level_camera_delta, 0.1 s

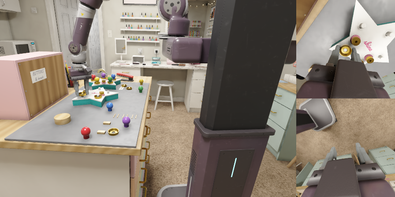R 511 170 1048, 0 100 0, 13 0 99, 63. L -329 280 829, -3 100 5, 82 0 57, 38. Base. Camera 348, 1 35 94, 100 -2 0

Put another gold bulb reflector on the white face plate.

R500500500 L499507500500500500493 B500500500
